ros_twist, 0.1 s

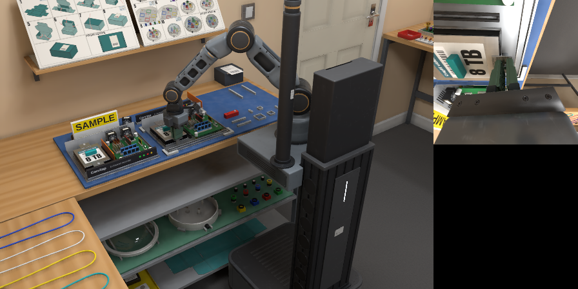R 353 369 924, -1 0 -100, -98 -20 1, 7. Base. Camera -1029 1065 1810, 72 -46 -52, -55 -83 -2

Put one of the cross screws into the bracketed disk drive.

twist: {linear: {x: 0.000, y: 0.000, z: 0.000}, angular: {x: -0.04, y: -0.01, z: -1.87}}
gripper: {position: 0.000}
cmd_vel: {linear: {x: 0.000, y: 0.000}, angular: {z: 0.00}}
